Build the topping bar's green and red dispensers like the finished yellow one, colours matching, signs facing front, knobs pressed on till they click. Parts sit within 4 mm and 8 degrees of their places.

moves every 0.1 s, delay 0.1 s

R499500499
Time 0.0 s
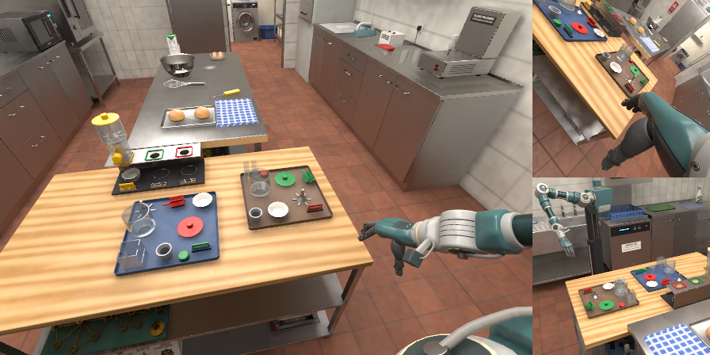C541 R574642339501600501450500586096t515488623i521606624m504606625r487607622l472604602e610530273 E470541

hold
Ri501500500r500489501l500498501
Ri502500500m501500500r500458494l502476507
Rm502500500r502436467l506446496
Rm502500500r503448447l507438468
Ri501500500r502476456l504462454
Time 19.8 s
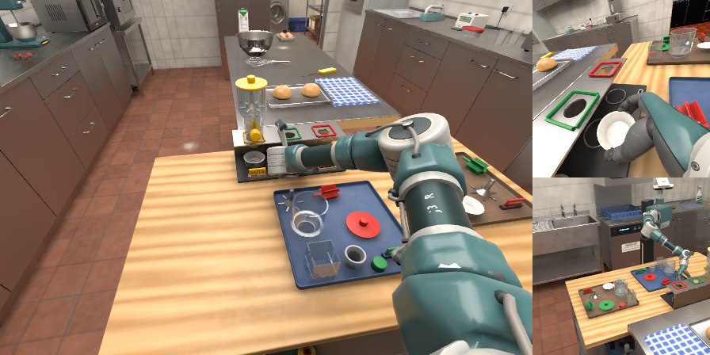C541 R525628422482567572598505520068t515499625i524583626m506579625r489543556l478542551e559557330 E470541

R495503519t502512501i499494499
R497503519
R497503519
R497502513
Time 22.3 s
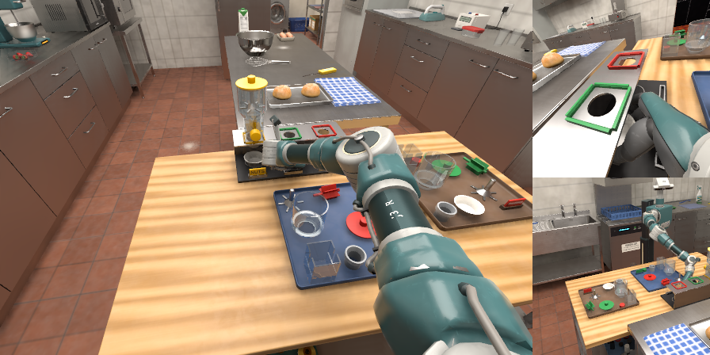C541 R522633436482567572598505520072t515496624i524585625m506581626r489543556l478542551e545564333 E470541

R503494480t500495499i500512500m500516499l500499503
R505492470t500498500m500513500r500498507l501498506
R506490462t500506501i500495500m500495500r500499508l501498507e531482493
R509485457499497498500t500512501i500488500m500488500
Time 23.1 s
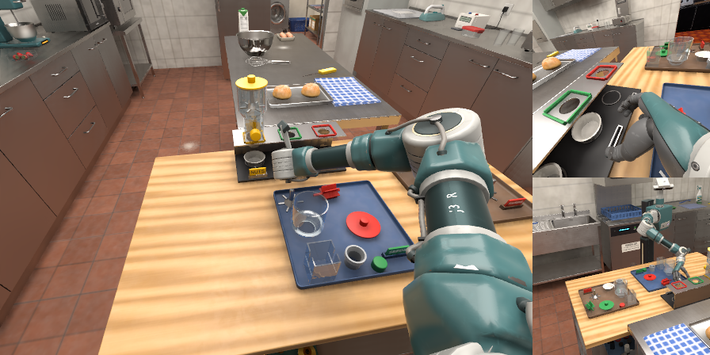C541 R528623411479570568596500529065t515504624i524584625m506583625r490540566l479539560e570552326 E470541

R523470464495484489500t500511500i500488500m500488500
R525473464495483490500t500510500i500488500m500489500
R528478465495483490500t500510500i500495500m500495500
R533483467496484490500t500511500i500495500m500495500
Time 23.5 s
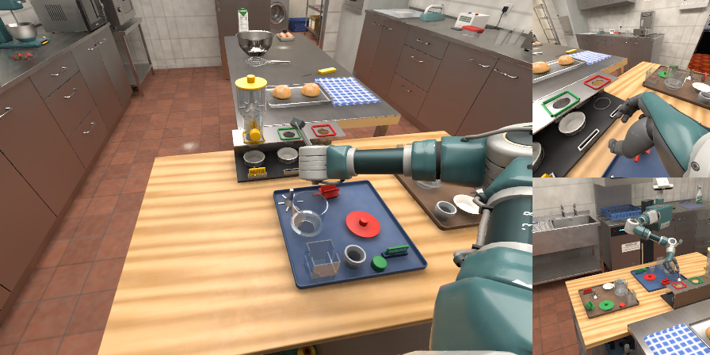C541 R537612396476578558586489550036t515517625i524569626m506568626r490540566l479539560e591551311 E470541

R534487468496484490500t500505500i500499500m500499500
R535490469496483490500t500503499i500495499m500495499r500500499l500500499
R535493469495483490500t500502500i500498500m500499500
R534496469495483490500t500502500i500499500m500499500
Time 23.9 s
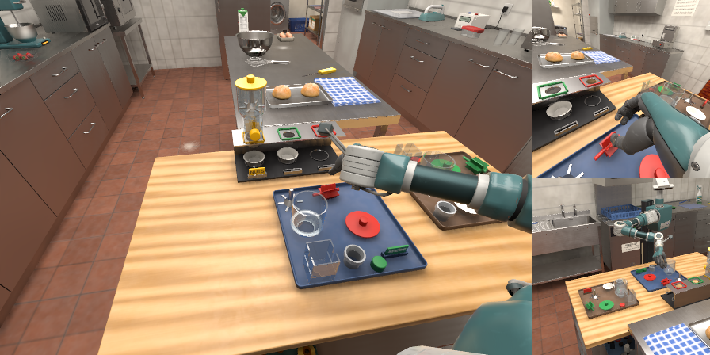C541 R551606383476585546570482570023t515526625i524564625m506564625r490540566l479539560e608561289 E470541

R532499467496483490500t500506499i500499500m500499499r500500499
R530501466496483490500t500503500i500501500m500501500r500500501l500500501
R528503464495484490500t500504499i500498499m500499499r501500500l501500500
R524505464495483491500t500500501i500501500m500501500r500500501
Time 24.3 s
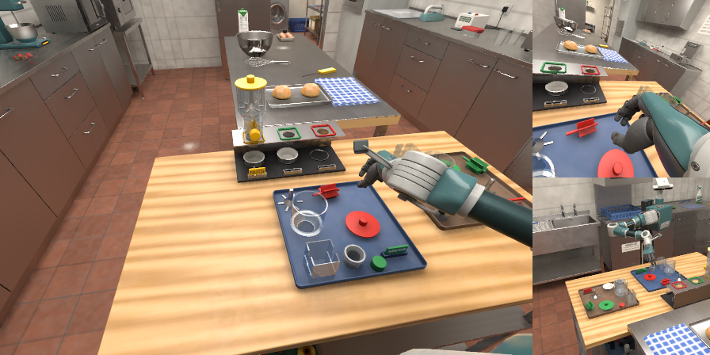C541 R565606369479591535548479585017t515530624i524562625m506562625r490540565l478539559e616568266 E470541

R522508463495483491500m500501500
R519509463495483491500m500501501e502487455
R517510462495483491500e499484459
R516512463495483491500e497481464
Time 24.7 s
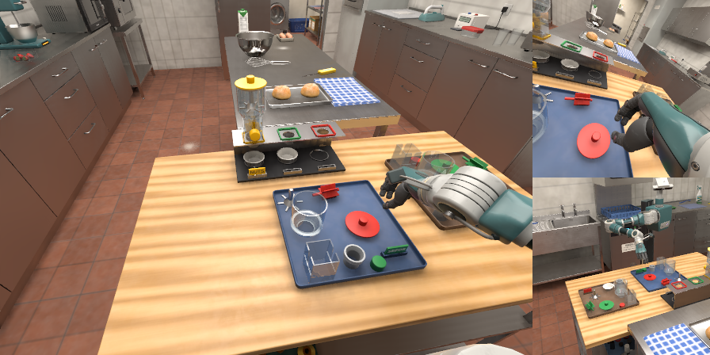C541 R575609353484596523523481595018t515530625i524563625m506563625r490540566l479539559e618564246 E470541

R515515464495484491500e497476468
R513517469495485491500e497471477
R510519474496486492500e497461489
R507521482496488494500e498462503
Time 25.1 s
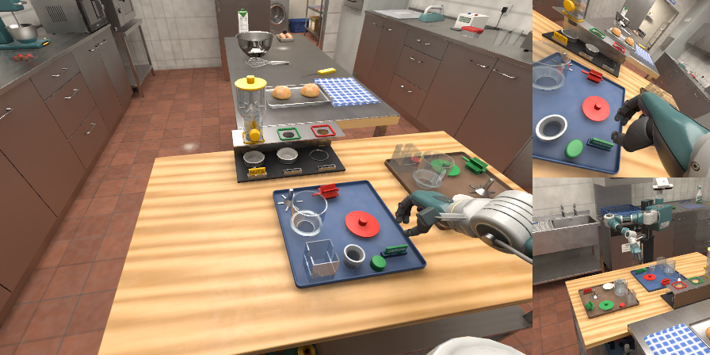C541 R582616339493599514498486599018t515530625i524563625m506563625r490540566l479539559e616555232 E470541

R503520489496490495500e499469513
R500512496498494497500e500482512
hold
hold
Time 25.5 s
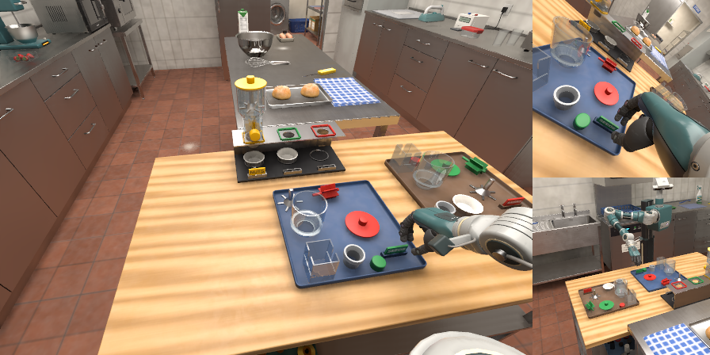C541 R585623333498600509483491598018t515530625i524563625m506563625r490540566l479539559e616542234 E470541

hold
hold
hold
R498501501
R497501502
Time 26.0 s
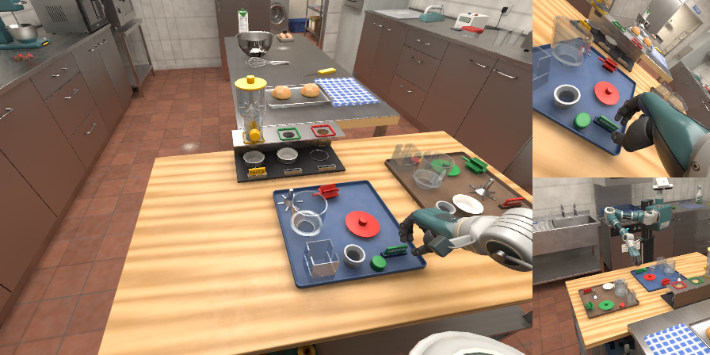C541 R585623333498600509483491598018t515530625i524563625m506563625r490540566l479539559e616542235 E470541

hold
hold
hold
R497501504
R495504509
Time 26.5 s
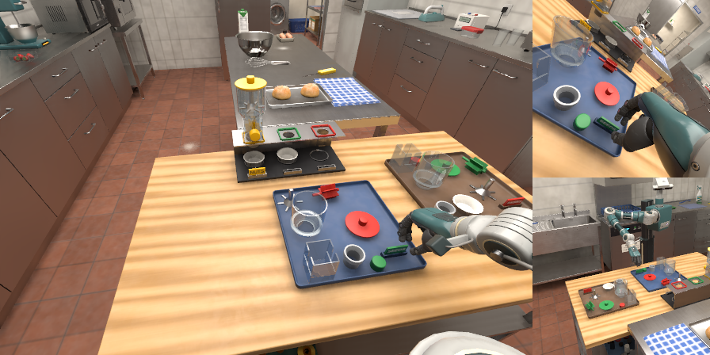C541 R584623333498600509483491598018t515530625i524563625m506563625r490540566l479539559e616543235 E470541

R495508511
R495512510
R496515507
R497518503
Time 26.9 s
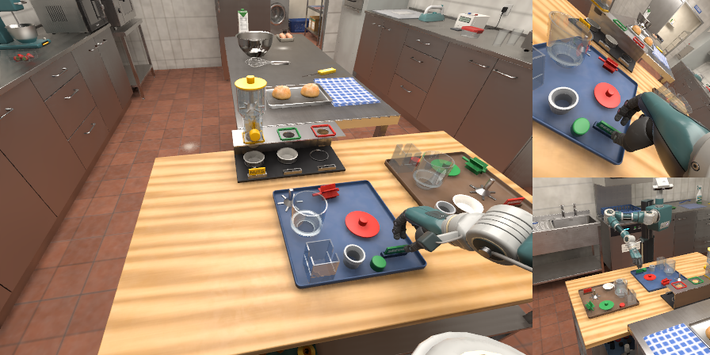C541 R583626337498600509483491598018t515530625i524563625m506563625r490540566l479539559e617546240 E470541

R498516501
R499513500t500505499i500498500m500497500
R499508500t500507499i500496500m500495500
R499505499i500496500m500495500
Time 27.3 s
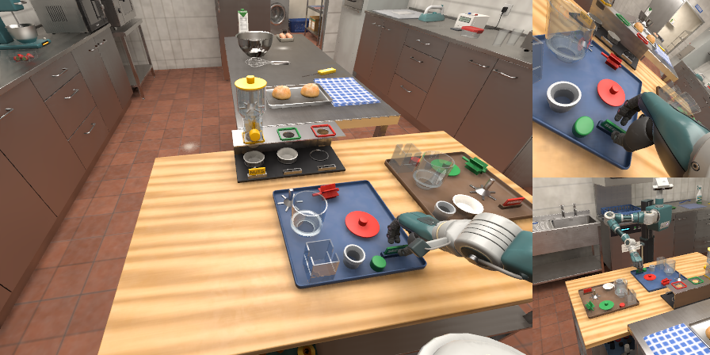C541 R582633338498600509483491598017t515531625i524563625m506562625r490540566l479539559e618551242 E470541

Ri500496500m500495500
Rt500503500i500496500m500495500
Ri500496500m500495499
Rt500503500i500495500m500494499
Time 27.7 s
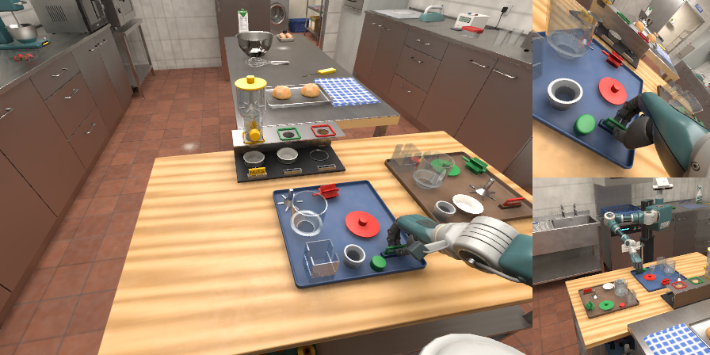C541 R583634338498600509483491598005t515537624i524558625m506556626r490540566l479539559e618552243 E470541

Rt500498500i500495500m500500499
R499500500i500495500
Rt500505499i499499499m500498499r500500499
Rt500509498m500496499r500500497l500501498
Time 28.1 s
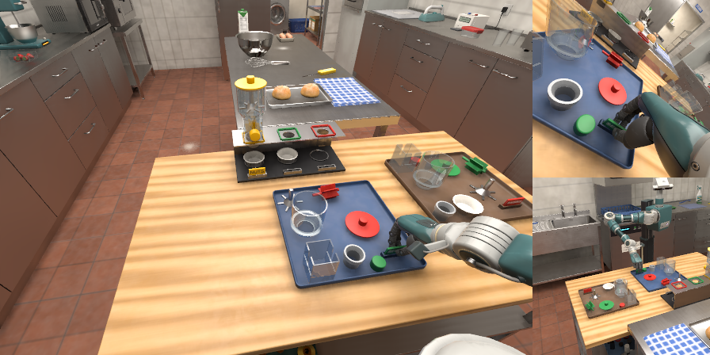C541 R583634338498600509483491598004t515535625i524553626m506555625r490540566l479539559e618552243 E470541

Rl500500497
Rt500506498i500498499r500500497
R499499500r500500497l500500498
R498491500l500501498e500496498
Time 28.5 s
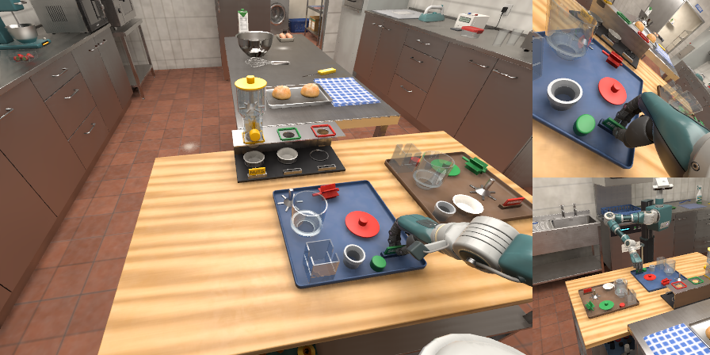C541 R583634338498600509483491598002t515538624i523555625m506554625r490540563l479539557e618552243 E470541

R498483501e499491499
R494477507r500501498l500501499e500489503
R489475516e500495514
R483474527
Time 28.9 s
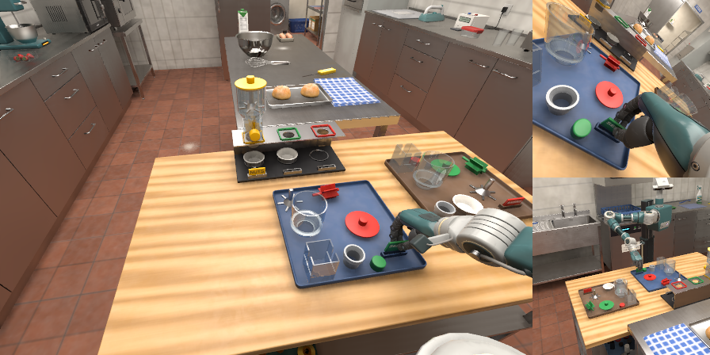C541 R582628339498600509483491598002t515538624i524555625m506554625r490541561l478540555e618549242 E470541

R479475535501501501500
R476475539
R474476541
R473479542e495509546
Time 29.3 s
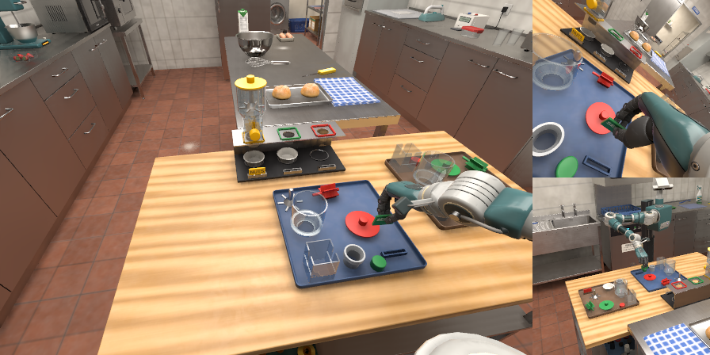C541 R574617353497600510484490598002t515538624i524555625m506554625r490541560l478541554e618549254 E470541

R471484543e493511547
R470492543501501500500e488510550
R468500543e484508552
R467507541
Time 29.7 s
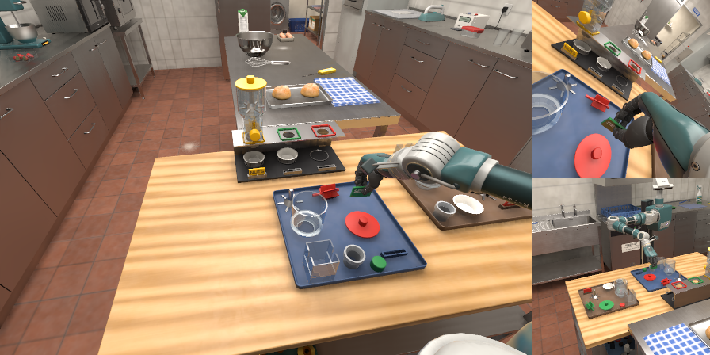C541 R563611371497599510485490598002t515538624i524555625m506554625r490541560l478541554e614553274 E470541

R466508540
R465510539
R464511538
R464511537
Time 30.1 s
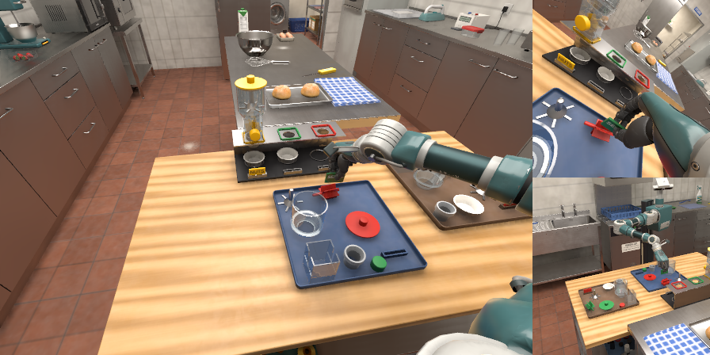C541 R549615388497600509485490598002t515538624i524555625m506554625r490541560l478541554e605557295 E470541

R465510536500500499500
R468510534
R471510531e467506530
R475510526e469503526
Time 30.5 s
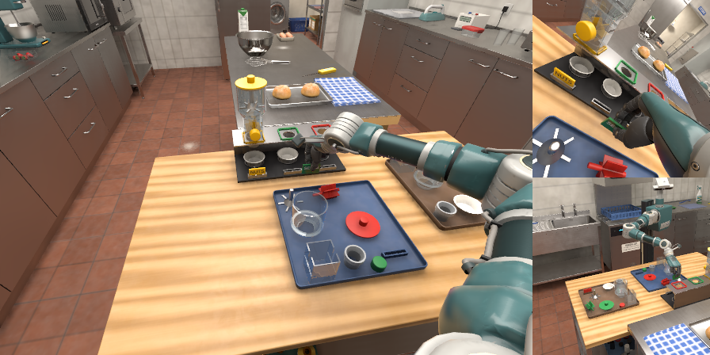C541 R535619404498600509485491598002t515538624i524555625m506554625r490541560l478541554e591561311 E470541

R479508522t501505499m499496498l501500499e472505521
R484509517500500499500
R488509513
R493506507
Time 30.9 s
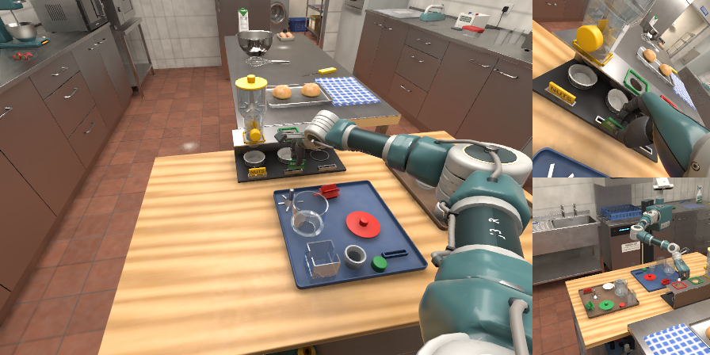C541 R526624414498600508485492598002t516537625i524555625m506553625r490541560l479541554e580563320 E470541

hold
R501499498501500500500
hold
R500499499501499499500
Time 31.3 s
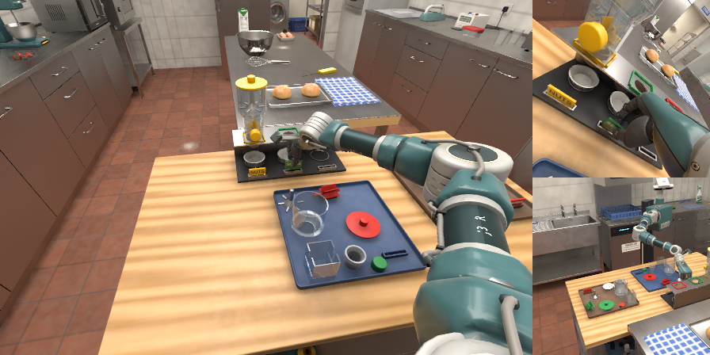C541 R524626416499600508485491598002t516537625i524555625m506553625r490541559l479541554e577564322 E470541

R498500499501497496500
R497501499502496493500
R497502499503495491500
R498502499503494491500
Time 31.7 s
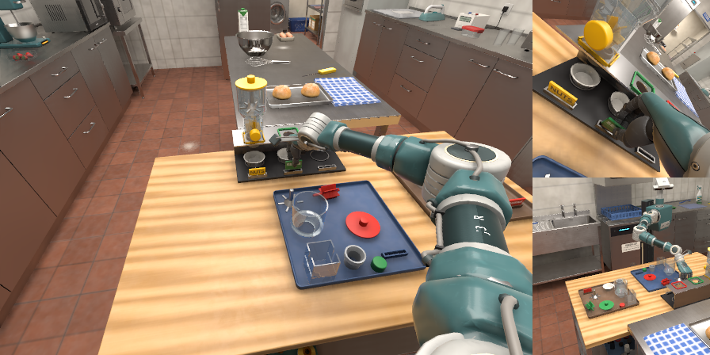C541 R524626416503599510481491598002t516537625i524555625m506553625r490541559l479541554e576564322 E470541

R499502499502496494500
R499503499
R499503499499500500500
R499503499
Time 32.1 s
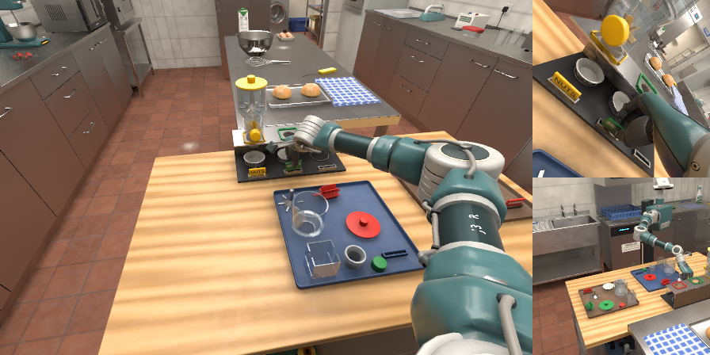C541 R524627417512598513475490596002t516537625i524555625m506553625r490541559l479541554e575564323 E470541

R498502499499500500500
R498502498499500502500
R502502498498500508500
R506502499498501512500
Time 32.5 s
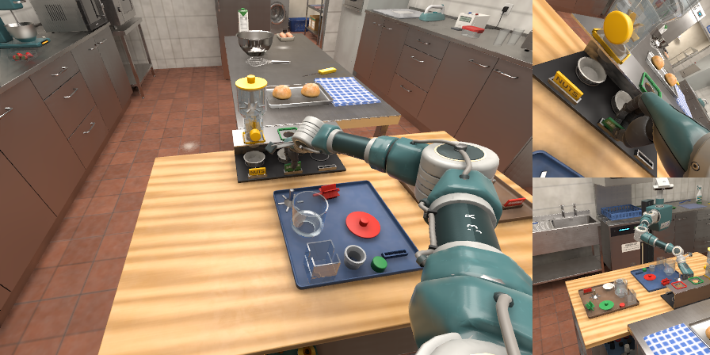C541 R523629417510599511475492596002t516537625i524555625m506553625r490541559l479541554e574565323 E470541

R505503500498501509500
R501503500498500503500t499506498i499498500
R498502499
R499501498500500499500
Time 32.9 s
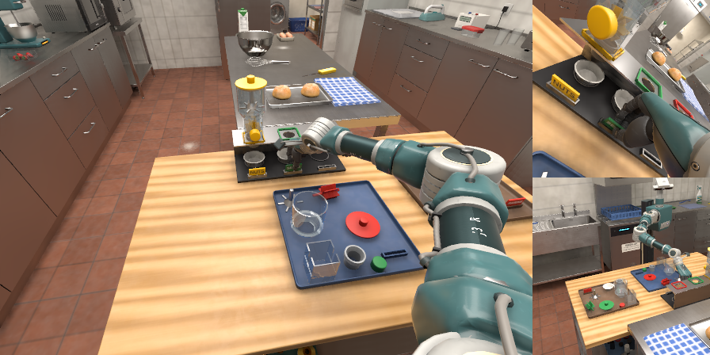C541 R524630417499600508476492597002t516537625i524555625m506553625r490541559l479541554e576565322 E470541

hold
hold
hold
hold
R501499498
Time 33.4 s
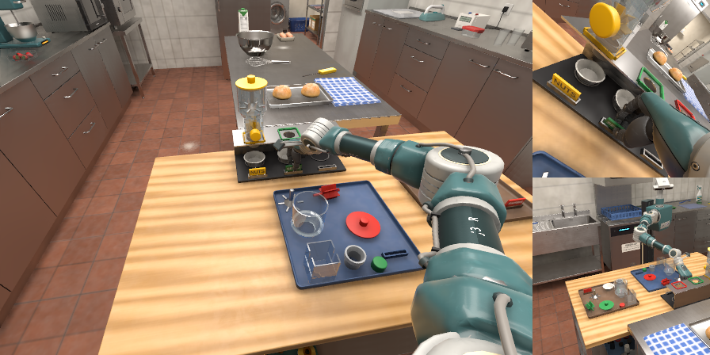C541 R524631417500600508476492597002t515537625i523555626m506553625r490541559l479541554e576566322 E470541

R501498497
R501498497
hold
hold
R501500498t500504499i500498499m500497499
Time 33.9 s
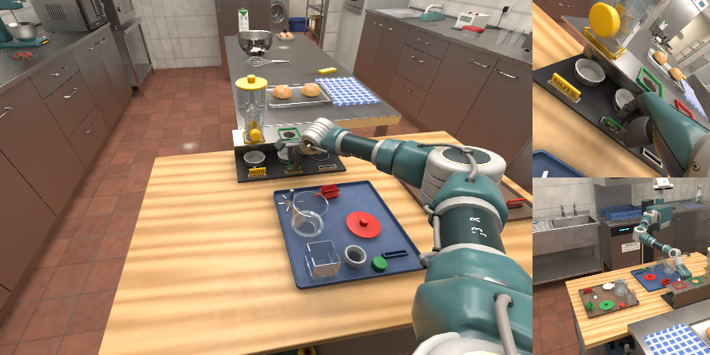C541 R525631417500600508476492597002t515538624i524555626m506554625r490541559l479541554e576565322 E470541

Rt500501500i500499500m500499500
Rt500499500i500501500m500501500
R500500498t500498500i500501500m500501500
Rt500498500i500502500m500502500
R499498498t500497500i500503500m500502500
R500490496t500495500i499506500m500506500r500500501l500500501
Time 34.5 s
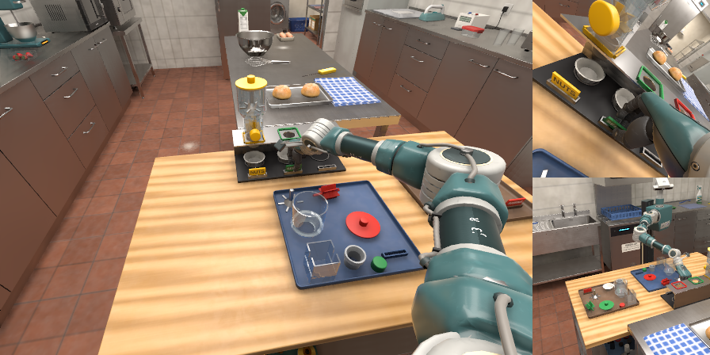C541 R525631417500600508476492597006t515536625i524557626m506556626r490541559l479541554e576566322 E470541

R501482493t500499500i500502500m500503500r500500502
R505479484t500495500i500506500m500507500r500500503l500500502
R510481474t500491500i500509500m500510500r500500503
R516483463t500485500i500514499m500515500l500500502
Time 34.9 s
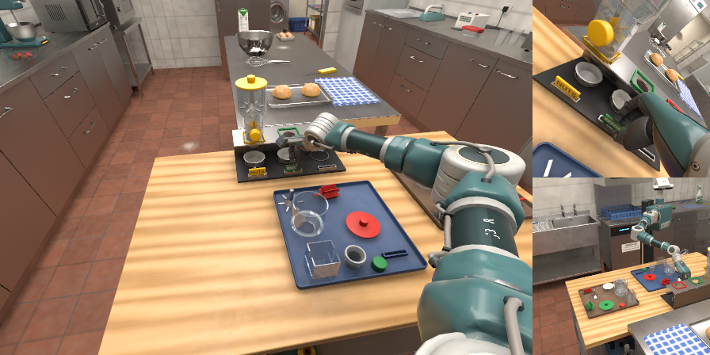C541 R526625412500600508476492597016t515531625i524563626m506562626r490541562l478540555e580563320 E470541

R519484456t500483500i500517499m500517500r500500502
R521484452499500501500t500483500i500517500m500517500r500500502l500500502
R522485451498500503500i500511500r500500502
R523485451496501505500
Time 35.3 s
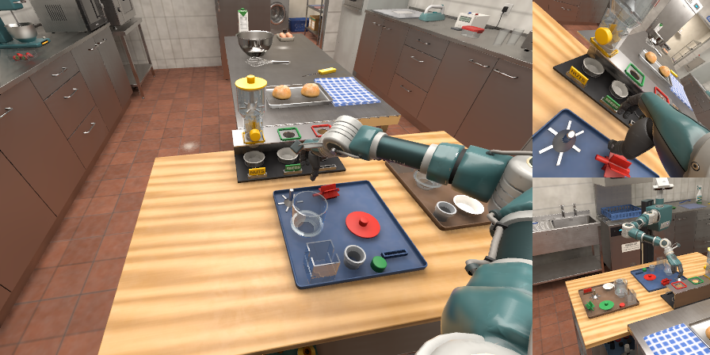C541 R534618395499600508476492597056t515512625i524583626m506582626r490541564l478540557e594560308 E470541

R523486451495501507500r500499501l500499501
R523487450495501509500r500499501
R523487450495501509500e528494451
R522488449495502508500l501500501
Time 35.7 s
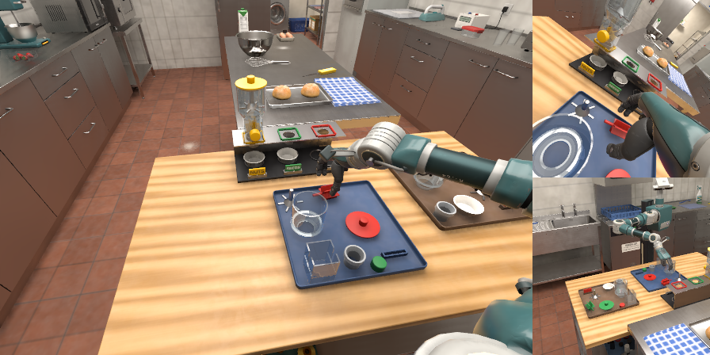C541 R544613375489599503479495598063t515508625i524586626m506586626r490540566l478540559e608556290 E470541

R521490449495502508500l501500501
R519495448496502508500
R515499448497501507500e511495445
R510507451497501506500e507498450
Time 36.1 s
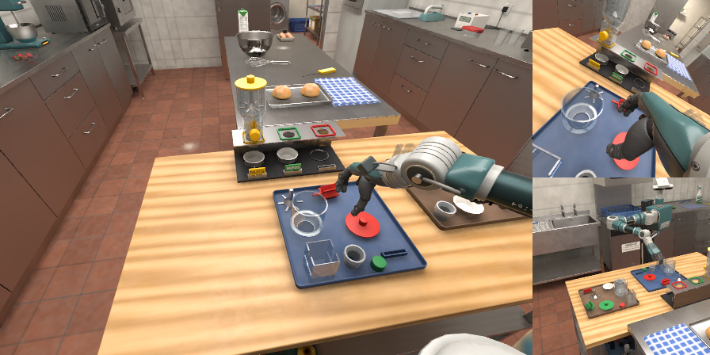C541 R552610354478598498482498598063t515508625i524586626m506586626r490540566l479539559e616553268 E470541

R505514457497501506500e504497458
R504518464497502505500e501495467
R504519471498501504500e500496473
R503519479e499500483
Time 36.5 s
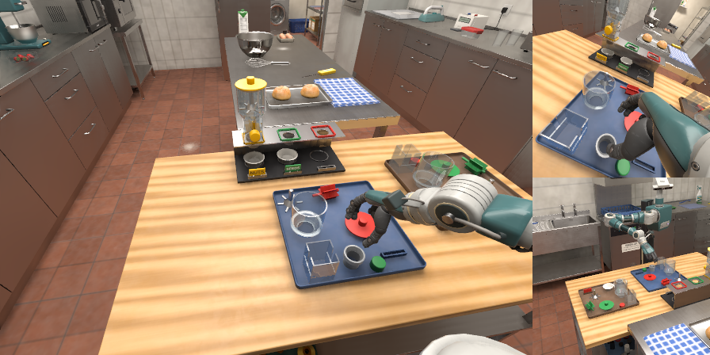C541 R554616337471595496484500599063t515508625i524586626m506586626r490540566l479539559e618552250 E470541

R501517487
R500511494
hold
hold
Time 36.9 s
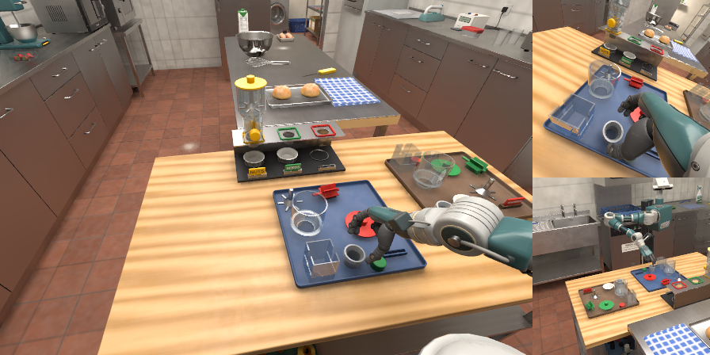C541 R555621332469595495484500599063t515508625i524586626m506586626r490540566l479539559e618551245 E470541

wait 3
R498501501
hold
R498500501
hold
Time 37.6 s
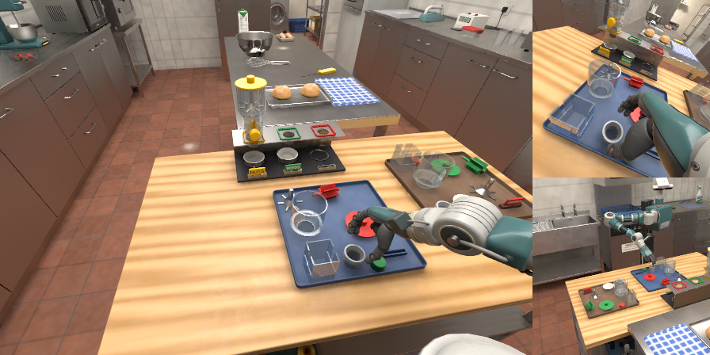C541 R555621332470595495484500599063t515508625i524586626m506586626r490540566l479539559e618551245 E470541

hold
R497506501
R497513501
R497517501
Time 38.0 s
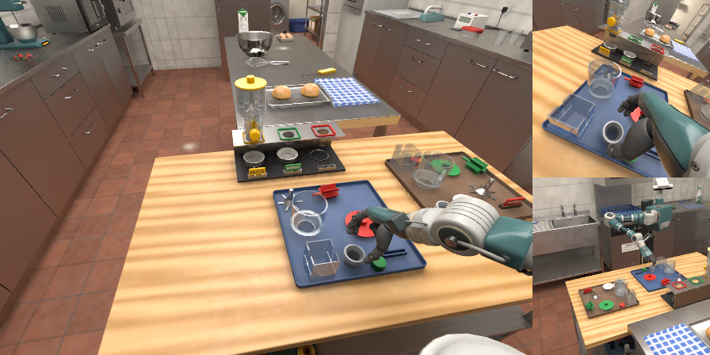C541 R555623333469595495484500599063t515508625i524586626m506586626r490540566l479539559e618551246 E470541

R497518500
R498517500
R499513500t500502500i500498500m501497500
R499508499t500504500i500495500m501495500
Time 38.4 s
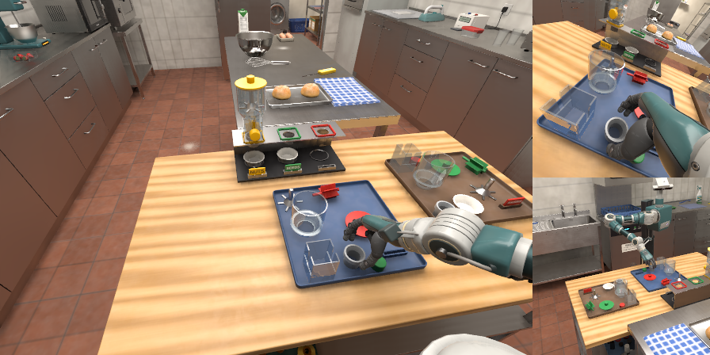C541 R554630333469595495484500599063t515508625i524586626m506586626r490540566l479539559e618553249 E470541

R499504499m500495500
Rt500504500i500495500m500495500
Rt500504500i500495500m500495500
Rt500504500i500495500m500494500
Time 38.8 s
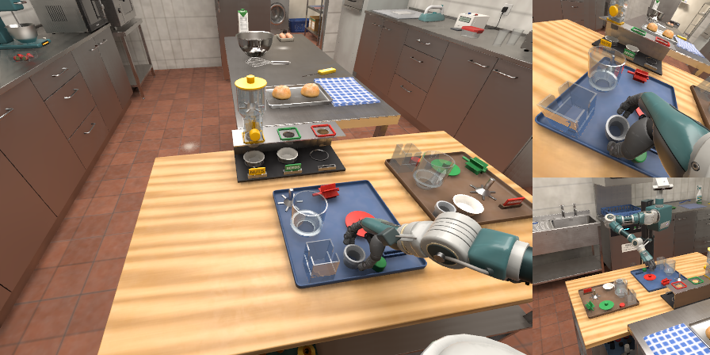C541 R554632333469595495484500599053t515512625i524580626m506580626r490540566l479539559e618554250 E470541

Rt500504500i500495500m500494500
Rt500504500i500495500m500494500
Rt499500500i500495500m500499500
Rt500505499i500498499m500497499
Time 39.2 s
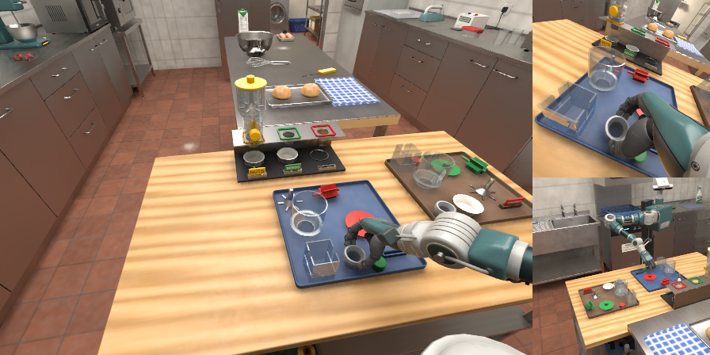C541 R554632333469595495484500599045t515514625i524575626m506574626r490540566l479539559e618554250 E470541

Rt501517497i499493498m500493497r500500498l500500498
Rt502528494i499489498m499488496r500500497
Rt502530493i499487498m499486496l501500497
R498499500t502530493i499485497m499485496r500500497
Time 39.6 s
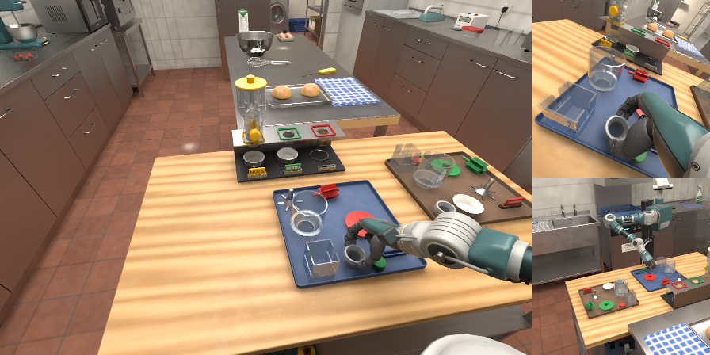C541 R554632333469595495484500599042t515517624i524574625m506573625r490540564l479540558e618554250 E470541

R498492500i498484496m500485495r500500497l501501498e500501497
R498483501l500500498
R498478509500502500500t503530492r500500497l500500498
R497477520500503499500
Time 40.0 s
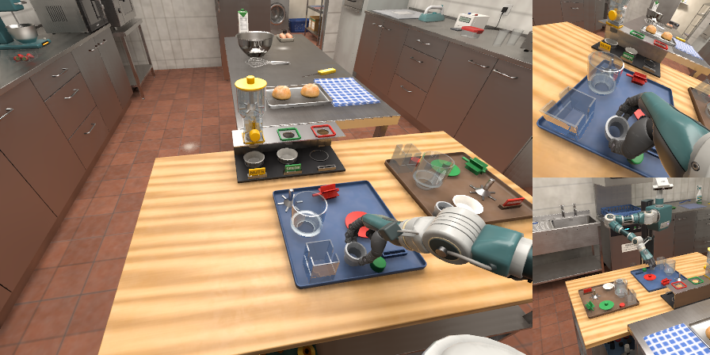C541 R554628334470595495484500599042t515516624i524573625m506572625r490540561l479540555e618554249 E470541

R496476533501504498500r500501497l500501498
R495477542501506498500
R494477547501507498500e496508539
R493477548501506498500r499501498l500501498e493509541
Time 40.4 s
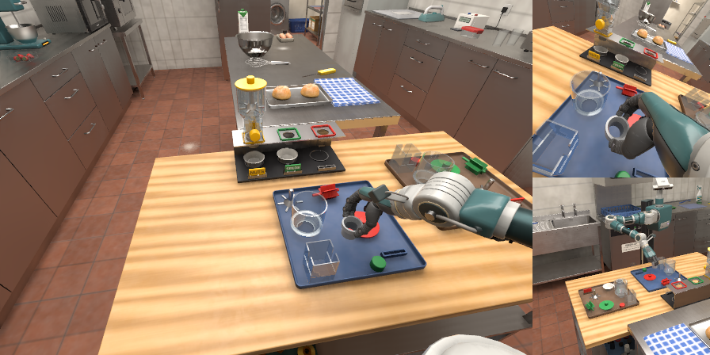C541 R553618348471596498491499600042t515517624i524573625m506573625r490541558l479541553e618554258 E470541

R492477548501506499500
R491478549501507499500
R489479548501507499500r500502499
R486479548501507499500
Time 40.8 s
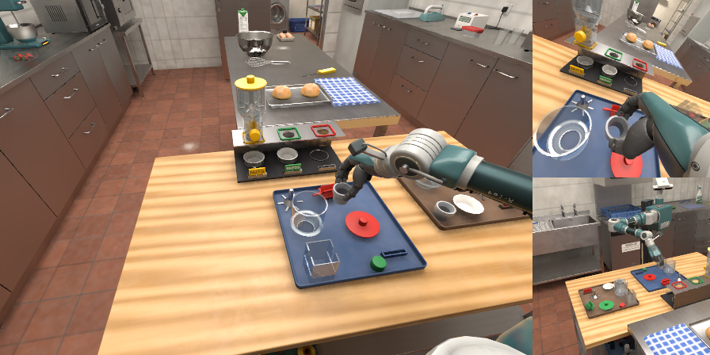C541 R550608369473596501501499600041t515517624i524573625m506573625r490541556l478542551e614556275 E470541

R483481547501507499500
R480483547501507499500
R478485546501507500500
R477487546501507500500
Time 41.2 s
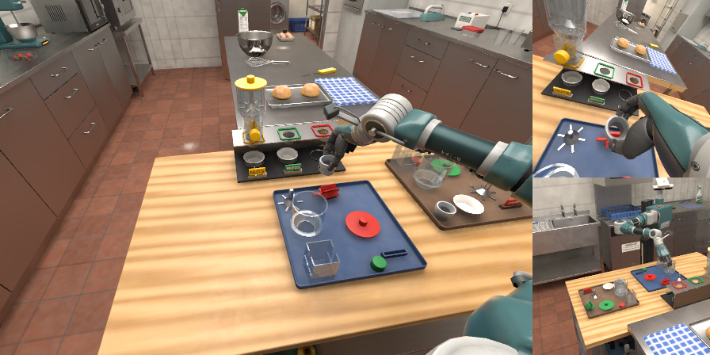C541 R543601389473596504510499599041t515517624i524573625m506573625r490543556l478542551e606556294 E470541

R477490546501508500500
R477493547501508500500
R477495547501508501500
R478496547501507501500
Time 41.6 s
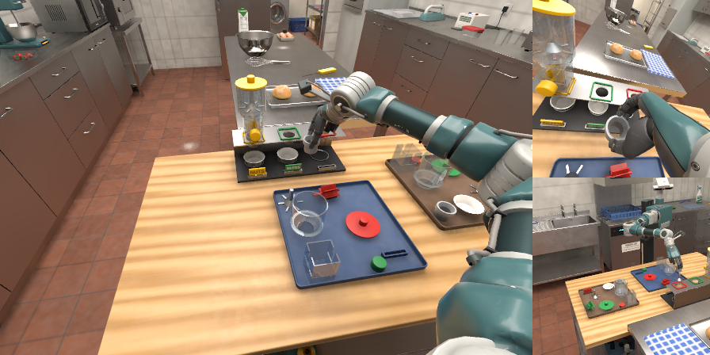C541 R534597409473596507521499598041t515517624i524573625m506573625r490543556l478542551e592556311 E470541

R479497543501507501500
R481498539501506501500
R484500534501506501500
R487501530501505501500
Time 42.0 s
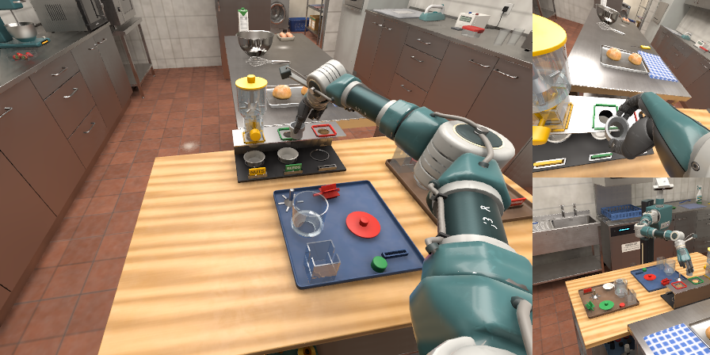C541 R525597427472595509530500595041t515517624i524573625m506573625r490543556l478542551e573557324 E470541

R490504523501504501500
R492506516501504500500e471496511
R496504508
R499499502501501500500
